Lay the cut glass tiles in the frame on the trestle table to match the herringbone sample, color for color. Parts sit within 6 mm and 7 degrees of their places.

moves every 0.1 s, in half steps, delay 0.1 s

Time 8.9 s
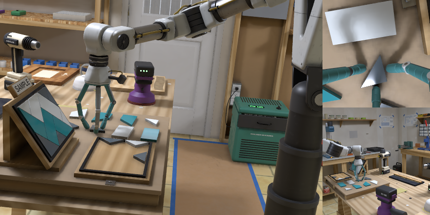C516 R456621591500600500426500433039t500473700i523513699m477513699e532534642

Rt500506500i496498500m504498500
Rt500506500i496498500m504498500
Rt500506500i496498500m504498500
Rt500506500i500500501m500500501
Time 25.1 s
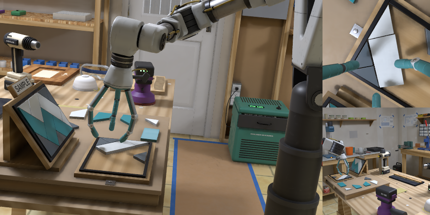C516 R472609554490599507488506401067t500460699i536521700m466520699e524535629

R514492613490588502500
R516496614489592501500
R516498614492592500500e562496580
R514498613492592500500
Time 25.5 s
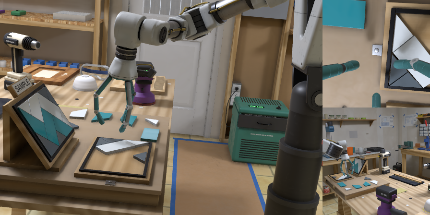C516 R475608574493600505439500421067t500460699i535520700m466520699e535536644

R513498614493592499500
R513498614493592499500
R513496614493592499500
R514496613493594499500
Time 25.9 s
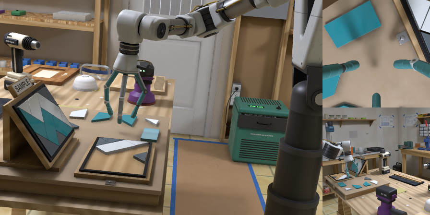C516 R477609594496600504407497465067t500460699i535520700m466520699e546534656

R514498613494594497500
R516500614494594497500
R513506611497592497500e554470548
R512514597497588497500
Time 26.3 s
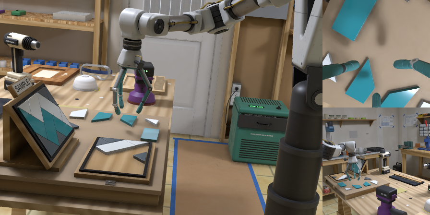C516 R480609614499600501402498520067t500460699i535520700m466520699e556530665

R510522579497580497500
R508528553499566499500
R504526531499550499500
R504518514501530499500
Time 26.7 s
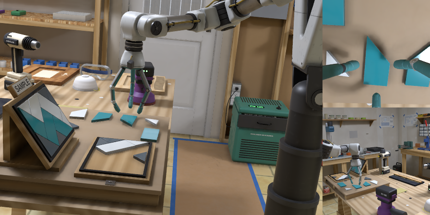C516 R481614625500600500419500559067t500460699i535520700m466520699e561529668

hold
hold
R503498497
hold
hold
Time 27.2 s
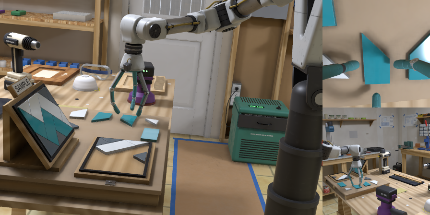C516 R481615626501600500423500563067t500460699i535520700m466520699e561530668

hold
R501510496499500501500
R503524494
R503532494
R503530497
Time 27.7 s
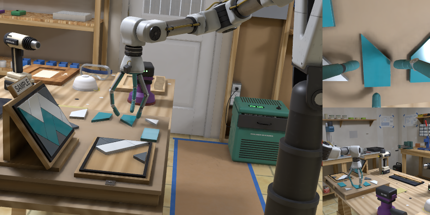C516 R481618625501600500423501563067t500460699i535520700m466520699e561531667

R501518499
R501508499
hold
hold
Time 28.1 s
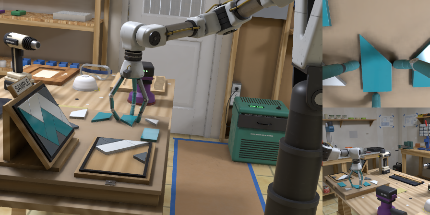C516 R481621625500600500423500563067t500460699i535520699m466520699e561532667

Rt500504500i496498500m504498500
hold
Rt500504500i496498500
Rt500504500i496498500m504498500
Rt500504500i496498500m504498500
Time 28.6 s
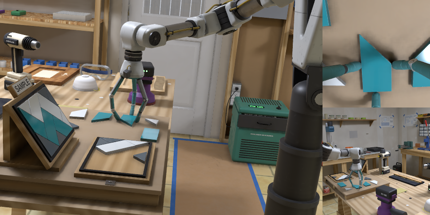C516 R481621625500600500423500563060t500465699i533519699m468518699e561532667

Rt500499500i496498500m504498500
Ri499500500m504498500
Rm504498500
Rm504498500
Rm504498500
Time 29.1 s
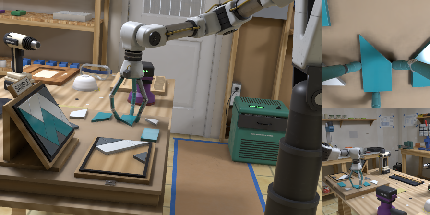C516 R481621625500600500423500563059t500464699i532518700m470517699e561532667

Rm504498500
Rm504498500
Rm504498500
Rm504498500
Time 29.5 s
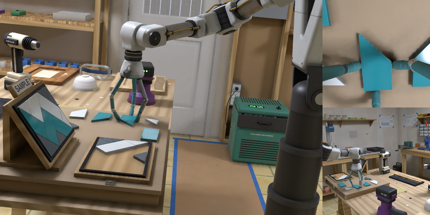C516 R481621625500600500423500563057t500464699i533518700m472516700e561532667

Rm504498500
Rm505498500
Rm505497500
hold
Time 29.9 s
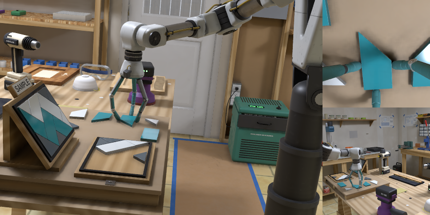C516 R481621626500600500423500563056t500464699i533518700m474515700e561532667

Rm505497500
Rm505497500
hold
Rm505497500
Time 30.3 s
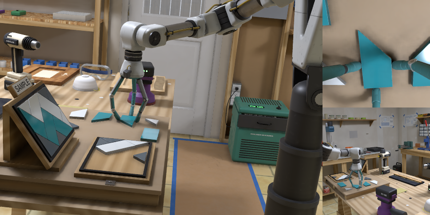C516 R481621626500600500423500563054t500464699i532519699m477514700e561532667

Rm505497500
Rm505497500
Rm505497500
Rm505497500
